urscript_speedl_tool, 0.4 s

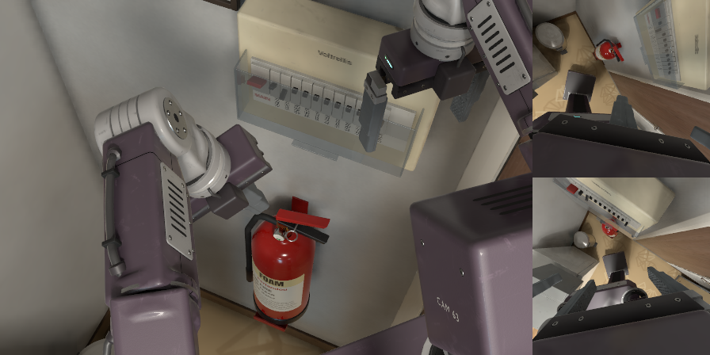R 172 625 459, 0 100 0, 93 0 36, 110. L -16 709 402, 36 90 24, 82 -43 37, 0. Camera 2241, 0 85 52, 100 0 0

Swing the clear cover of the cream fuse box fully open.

speedl(in_tool([0.000, 0.000, 0.000, 0.00, 0.00, 0.00]), a=5) # right
rq_move(0) # right
speedl(in_tool([0.052, 0.014, 0.154, -0.71, 0.14, -0.13]), a=5) # left
rq_move(254) # left
